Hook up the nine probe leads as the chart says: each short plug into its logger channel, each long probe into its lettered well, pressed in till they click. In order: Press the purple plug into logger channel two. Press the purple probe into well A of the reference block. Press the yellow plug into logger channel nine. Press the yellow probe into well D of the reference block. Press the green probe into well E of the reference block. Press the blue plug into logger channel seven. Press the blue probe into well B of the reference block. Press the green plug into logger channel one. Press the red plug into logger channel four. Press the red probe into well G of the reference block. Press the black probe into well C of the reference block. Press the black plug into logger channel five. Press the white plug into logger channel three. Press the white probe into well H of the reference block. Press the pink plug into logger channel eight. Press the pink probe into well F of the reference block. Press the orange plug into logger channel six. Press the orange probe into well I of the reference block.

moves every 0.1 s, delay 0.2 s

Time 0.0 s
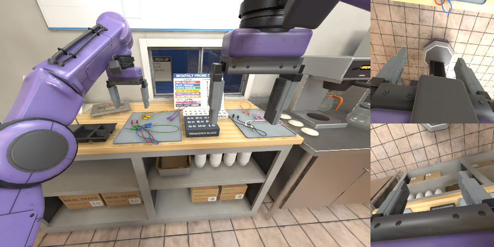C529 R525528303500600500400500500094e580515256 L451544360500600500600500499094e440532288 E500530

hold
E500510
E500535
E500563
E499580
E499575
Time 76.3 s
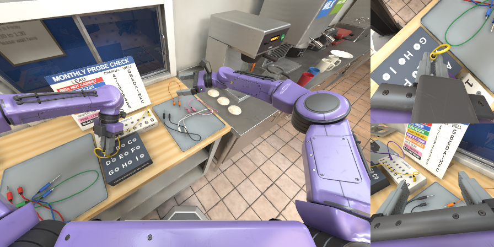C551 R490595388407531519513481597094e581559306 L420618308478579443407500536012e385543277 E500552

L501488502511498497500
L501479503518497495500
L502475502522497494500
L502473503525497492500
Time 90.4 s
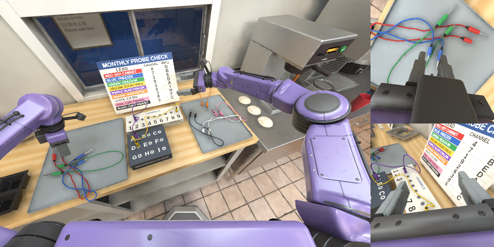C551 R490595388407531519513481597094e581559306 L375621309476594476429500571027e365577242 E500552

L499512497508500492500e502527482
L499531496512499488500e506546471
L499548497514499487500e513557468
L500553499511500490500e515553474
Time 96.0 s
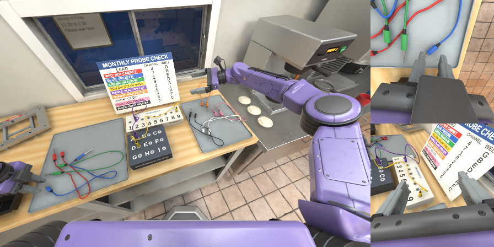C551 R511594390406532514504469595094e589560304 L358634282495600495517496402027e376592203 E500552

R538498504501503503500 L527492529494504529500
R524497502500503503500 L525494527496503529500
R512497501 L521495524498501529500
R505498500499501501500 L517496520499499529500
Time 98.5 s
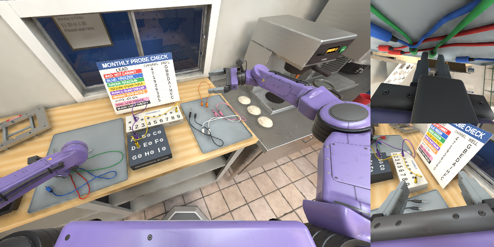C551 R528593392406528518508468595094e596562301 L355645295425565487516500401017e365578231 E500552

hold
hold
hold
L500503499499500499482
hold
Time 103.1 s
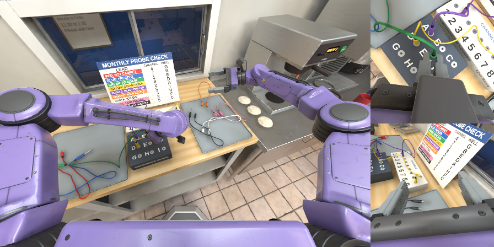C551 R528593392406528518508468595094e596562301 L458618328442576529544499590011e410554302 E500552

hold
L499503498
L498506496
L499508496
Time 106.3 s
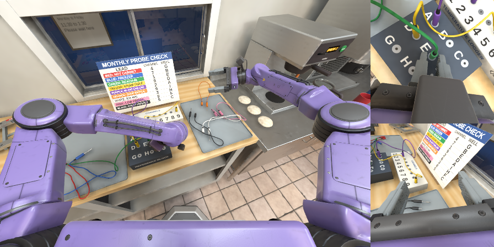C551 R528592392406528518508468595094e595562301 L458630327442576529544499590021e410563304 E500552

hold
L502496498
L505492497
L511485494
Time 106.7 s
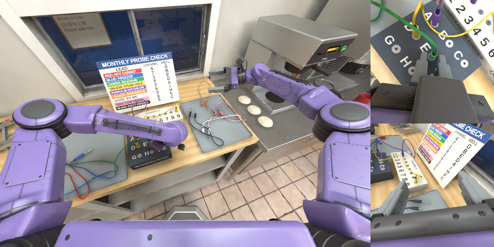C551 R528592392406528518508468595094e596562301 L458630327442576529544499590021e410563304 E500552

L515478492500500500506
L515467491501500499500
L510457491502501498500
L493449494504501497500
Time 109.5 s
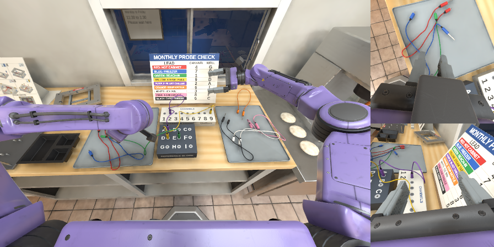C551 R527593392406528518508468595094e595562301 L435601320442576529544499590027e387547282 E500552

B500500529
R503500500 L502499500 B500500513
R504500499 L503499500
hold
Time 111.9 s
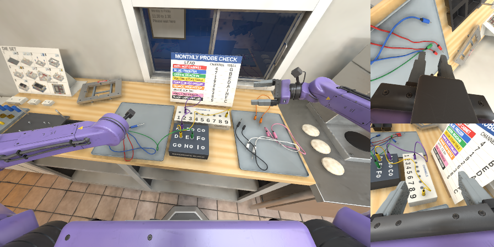C551 R583594369416535541534474590094e627561264 L416615330450572548437432538027e370565264 E500552

R538499487502508505500 L471520509531469477500
R525499492501505504500 L471519509531469477500
R512499496 L472518508531470476500
R504499499500501501500 L473518508531471476500
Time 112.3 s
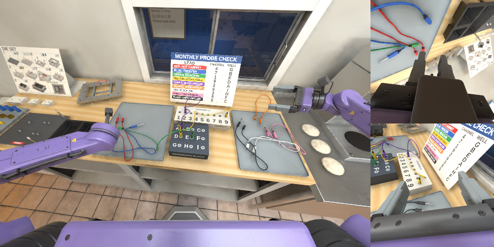C551 R598594364419529551545475586094e631568254 L404623334449566555415453477027e366572255 E500552

L478517506530474478500
L483515504526478481500
L490513502519484486500
R501500500 L495510501512490491500
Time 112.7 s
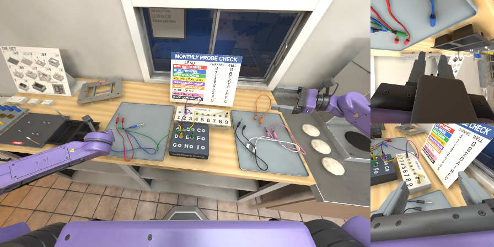C551 R599594364419528552546475585094e632568253 L397628335447560561419487443027e365575248 E500552

L498506500506495495500
hold
hold
hold
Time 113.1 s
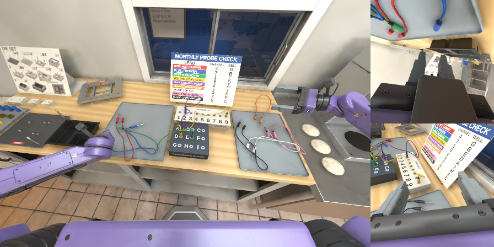C551 R599594364419528552546475585094e631568253 L396631336447558562424501435027e365576247 E500552

L500509499500502501497
L499519499500504501500
L499528499500505501500
L498530499500504500500
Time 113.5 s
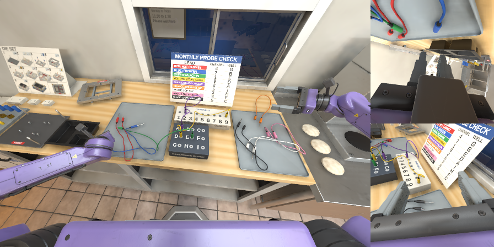C551 R599594364419528552546475585094e631568253 L396633336448557563423500436024e365576247 E500552

L499527499500503500500
L500522499
L500515500
L501510499
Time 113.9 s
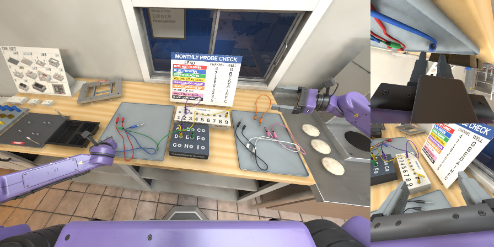C551 R599594364419528552546475585094e631568253 L395643335450557565420500439024e366577249 E500552

hold
hold
hold
L499500500500500500476
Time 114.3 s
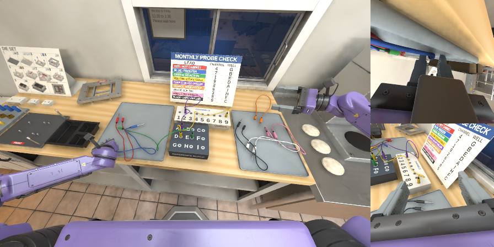C551 R599594364419528552546475585094e631568253 L396646335450557565420500440024e366577250 E500552

hold
hold
hold
hold
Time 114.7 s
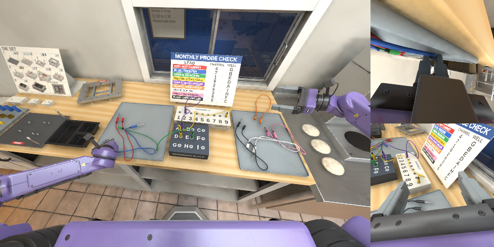C551 R599594364419528552546475585094e631568253 L395645335450557566420500440011e365577250 E500552

hold
L500496500
L500492500499499499500
L502484499497494495500
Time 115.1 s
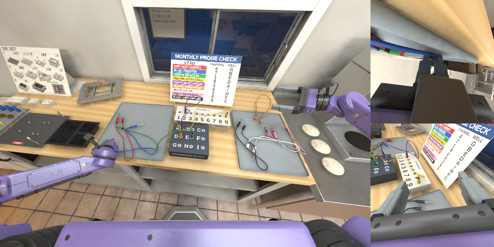C551 R599594364419528552546475585094e631568253 L395645335450557565420500440011e366577250 E500552

L505479497494489489500
L514474495491483484500
L522471494489478481500
L532468494489474480500
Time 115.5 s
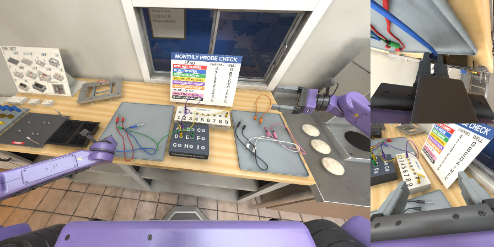C551 R599594364419528552546475585094e631568253 L397639334450566556428505431011e366576250 E500552

L540467494489472479500e514478544
Re500503499 L549466495491470480500e518473548
L555465496492468480500e526467550
L562465498494466482500e532461550
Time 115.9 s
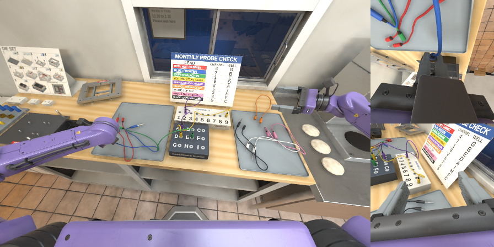C551 R599594364419528552546475585094e631568253 L410628332455584531456510411011e370568264 E500552

L567466500496465482500
L571469502498466484500
L573473504499466485500
L574476507501467486500e546469533
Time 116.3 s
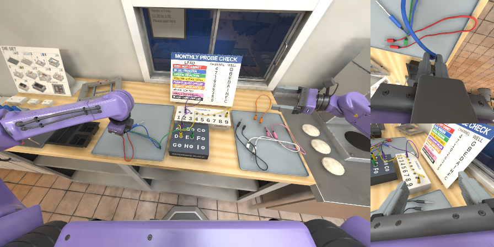C551 R599594364419528552546475585094e631569253 L436614332468594508504510401011e382554280 E500552

L575480509503468487500e546476529
L576484512505469487500e547482526
L576488515507471488500e548485523
L576491518509472488500e549489521
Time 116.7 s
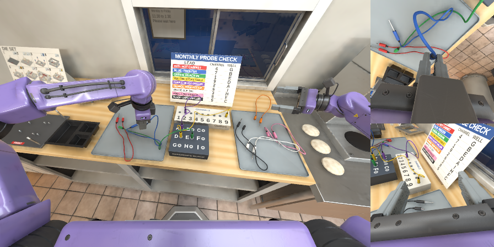C551 R599594364419528552546475585094e631569253 L459608335479598501539510408011e399544292 E500552

L576495520510474488500e549492519
L576500523512475487500e548497517
L575505526514477486500e548501515
L574510529515479486500e547506513
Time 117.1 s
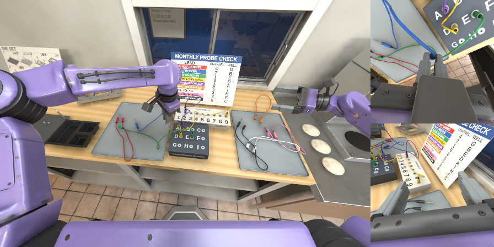C551 R599594364419528552546475585094e631569253 L486605342491599507568511427011e417540299 E500552

L572514531516481485500e545509511
L570518533518484484500e544513510
L567523536519487483500e542517509
L563528539520490482500e539522508
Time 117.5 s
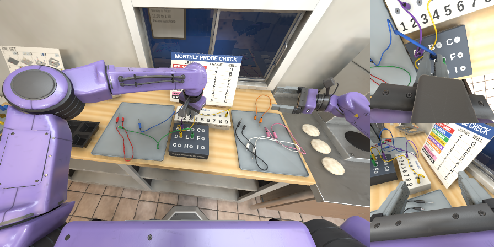C551 R599594364419528552546475585094e631569253 L512610353504597525585510448011e435543303 E500552

L559531540520493482500e536526506
L550533538517496484500e533530505
L540531534513498488500e529531503
L527526527508500492500
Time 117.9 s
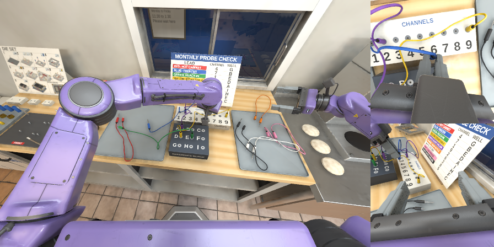C551 R599594364419528552546475585094e631569253 L533620367518587546591503459011e449552306 E500552

L517519520
L508512513
L504507507
L501503504501500500500
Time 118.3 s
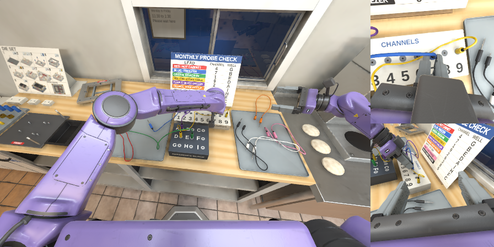C551 R599594364419528552546475585094e631569253 L540628375524582552591499459011e456561306 E500552

hold
hold
hold
hold
L500500499
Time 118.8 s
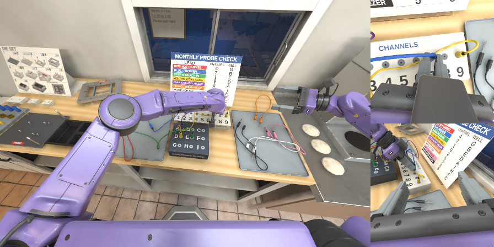C551 R599594364419528552546475585094e631569253 L541629376524582552591500459011e457562306 E500552

L500501498
L500503497
L500504496
L499505496
L499504497
L499503499
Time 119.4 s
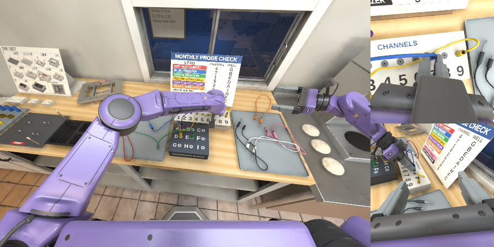C551 R599594364419528552546475585094e631569253 L541630375524582552591499459011e457562306 E500552

L499501503
L498501506
L497500509
L497500510
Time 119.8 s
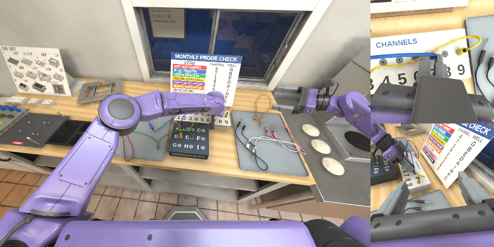C551 R599594364419528552546475585094e631569253 L540631375524582552591499459011e457562307 E500552

L497499510
L498500509
L498500509
L498500509
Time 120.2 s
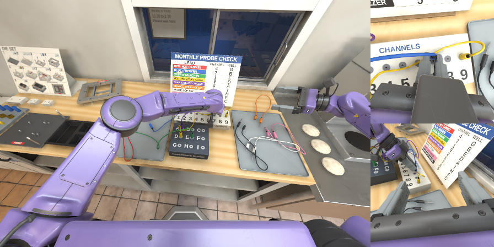C551 R599594364419528552546475585094e631569253 L539631378524582552591499459011e458564307 E500552

L497499510
L497500509
L498500507
L499499503
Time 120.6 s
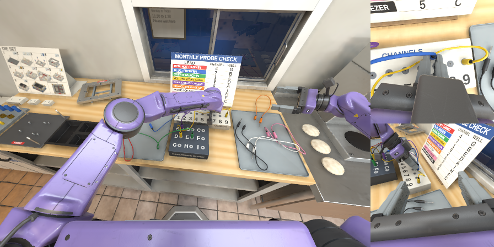C551 R599594364419528552546475585094e631569253 L538631382524582552591500459011e458566307 E500552

L500497501
L500494499
L500492500
L500492499
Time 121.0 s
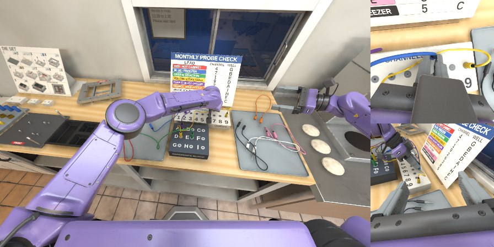C551 R599594364419528552546475585094e631569253 L538631383524582552591499459011e459566307 E500552

L500495497e497499501
L501498494
L501500492
L502500491
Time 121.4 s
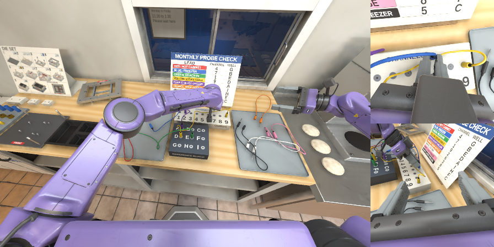C551 R599594364419528552546475585094e631569253 L539628382524582552591499459011e458565307 E500552

L502500491
L502500491
L501500491
L502501491
